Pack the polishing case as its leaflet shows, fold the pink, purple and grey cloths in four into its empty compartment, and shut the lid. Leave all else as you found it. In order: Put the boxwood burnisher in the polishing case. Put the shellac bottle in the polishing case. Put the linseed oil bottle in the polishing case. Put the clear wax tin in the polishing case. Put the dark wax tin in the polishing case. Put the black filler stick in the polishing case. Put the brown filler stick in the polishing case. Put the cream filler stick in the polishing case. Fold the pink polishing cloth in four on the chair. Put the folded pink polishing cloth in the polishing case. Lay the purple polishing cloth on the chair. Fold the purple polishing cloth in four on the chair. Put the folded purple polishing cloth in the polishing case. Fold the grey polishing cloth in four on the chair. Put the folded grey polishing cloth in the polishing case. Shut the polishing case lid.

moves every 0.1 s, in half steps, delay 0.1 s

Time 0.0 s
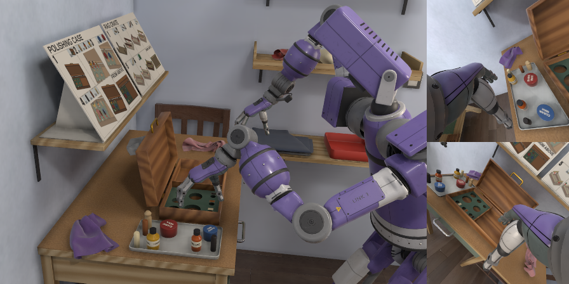C523 R544650623500600500401500484096t515488623i521606624m504606625r487607622e606541616 L497659510500600500599500516096t515512623i521394624m504394625r487393622e567646464

hold
E502490
E508464
E516432
E522405
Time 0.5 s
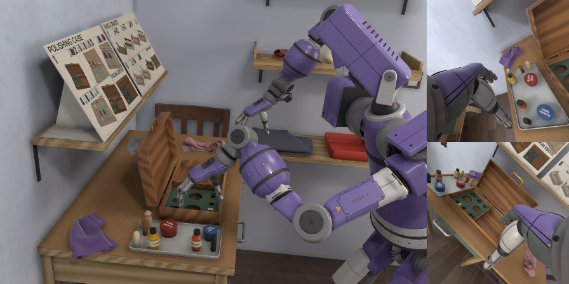C523 R544650623500600500401500484096t515488623i521606624m504606625r487607622e606541616 L497659510500600500599500516096t515512623i521394624m504394625r487393622e567646464

E524396
E522406
E515437
hold
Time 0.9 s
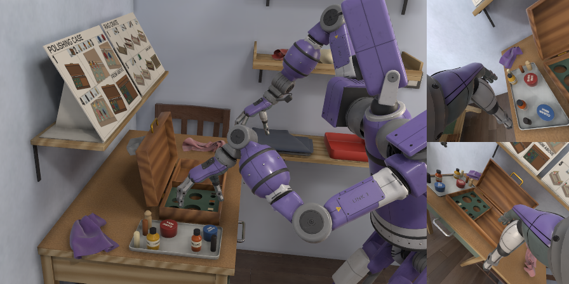C523 R544650623500600500401500484096t515488623i521606624m504606625r487607622e606541616 L497659510500600500599500516096t515512623i521394624m504394625r487393622e567646464

hold
hold
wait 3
E499500
E486508
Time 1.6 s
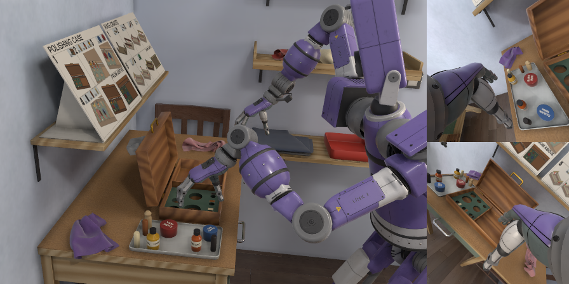C523 R544650623500600500401500484096t515488623i521606624m504606625r487607622e606541616 L497659510500600500599500516096t515512623i521394624m504394625r487393622e567646464

E459524
E426544
E396562
E381571
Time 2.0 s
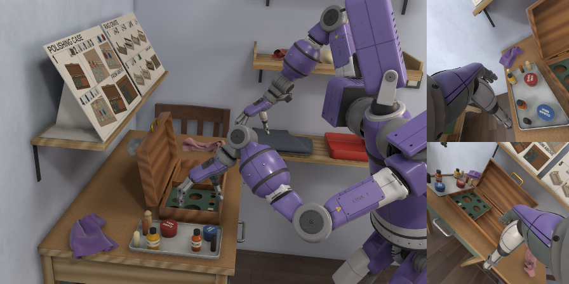C523 R544650623500600500401500484096t515488623i521606624m504606625r487607622e606541615 L497659510500600500599500516096t515512623i521394624m504394625r487393622e567646464

E382571
E401559
E436538
hold
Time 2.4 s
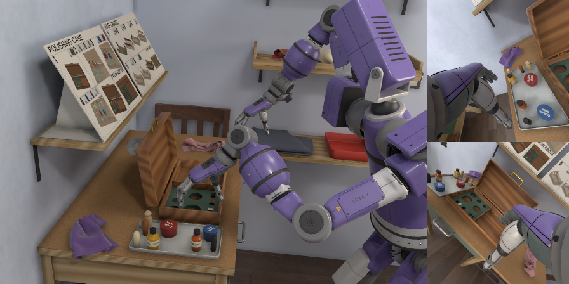C523 R544650623500600500401500484096t515488623i521606624m504606625r487607622e606541616 L497659510500600500599500516096t515512623i521394624m504394625r487393622e567646464

hold
hold
hold
hold
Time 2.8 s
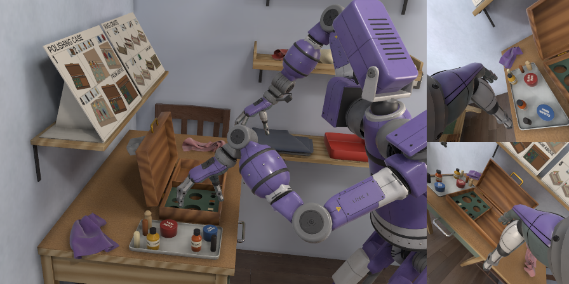C523 R544650623500600500401500484096t515488623i521606624m504606625r487607622e606541616 L497659510500600500599500516096t515512623i521394624m504394625r487393622e567646464

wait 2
L501500498
L505500496 B501499499
L507500490 B503498497
L508500489500498500500 B504497496
L510502485 B505496495
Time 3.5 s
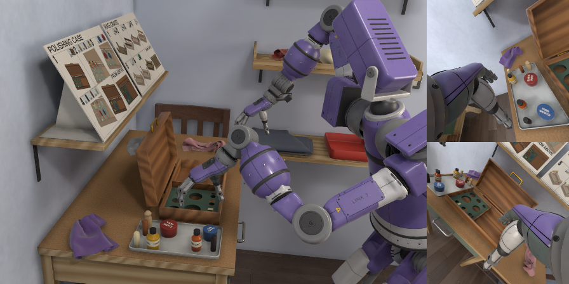C523 R543650624500600500401500485096t515488623i521606624m504606625r487607622e606541616 L497659509500600500599500516096t515512623i521394624m504394625r487393622e566647464

L514500482500498500500 B506495495
L518500478500496500500 B507494494
L519500476 B508494492
L520500474500496500500 B509493491
